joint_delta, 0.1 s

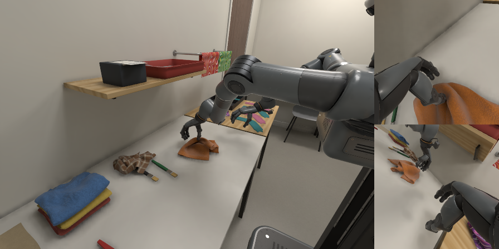R joints 29 106 -61 127 154 5 -67, 473 -320 864, 30 15 -94, 83 44 33, 67, tips 17 5 123, 27 88 124, 6 89 124, -16 88 121. L joints 100 17 -125 77 70 -40 103, 660 -46 835, -7 0 -100, -100 -6 7, 50, tips 17 -13 123, 27 -80 124, 6 -80 124, -16 -80 121. Torso joints 646. Base. Camera 262 688 1317, 46 -77 -43, -85 -52 2

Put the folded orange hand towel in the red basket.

R500500500500500500500501t500500500i500500500m500500500r500499500 L506505505504507496492499t500500500i500500500m500500500r499500500 B500500500
